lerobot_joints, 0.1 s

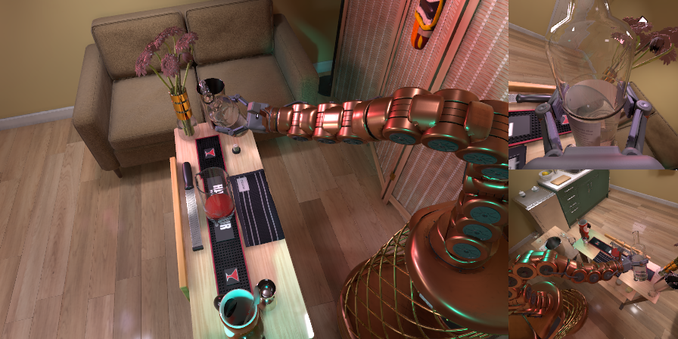R joints 42 5 -13 29 -10 -14 -2, 644 -383 1170, 87 -49 -9, -36 -73 58, 74. Torso joints 527. Camera 672 321 1780, -9 -62 -78, -98 21 -6
{"j1.pos": 42.5, "j2.pos": 5.1, "j3.pos": -13.5, "j4.pos": 29.0, "j5.pos": -10.4, "j6.pos": -13.8, "j7.pos": -1.9, "grip.pos": 77, "t1.pos": 526.6}

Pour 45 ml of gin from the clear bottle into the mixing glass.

{"j1.pos": 43.8, "j2.pos": 4.6, "j3.pos": -18.0, "j4.pos": 29.2, "j5.pos": -7.8, "j6.pos": -14.2, "j7.pos": -4.7, "grip.pos": 67, "t1.pos": 526.9}
